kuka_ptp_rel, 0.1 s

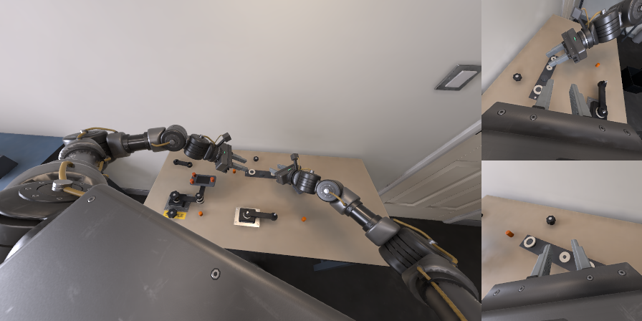R joints 48 14 -75 78 -20 -23 -124, 607 74 64, 48 66 -57, 81 -59 0, 37. L joints 42 60 -62 118 -32 -8 -117, 491 194 166, 39 -72 -57, -88 -48 0, 32. Torso joints 815. Head 25 52. Camera 119 33 705, 56 26 -78, 43 -90 0

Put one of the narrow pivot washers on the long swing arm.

R: PTP_REL {A1 0.02, A2 -0.04, A3 -0.02, A4 -0.07, A5 0.00, A6 0.02, A7 0.01}
L: PTP_REL {A1 -0.02, A2 0.01, A3 0.01, A4 -0.06, A5 0.01, A6 0.07, A7 -0.03}
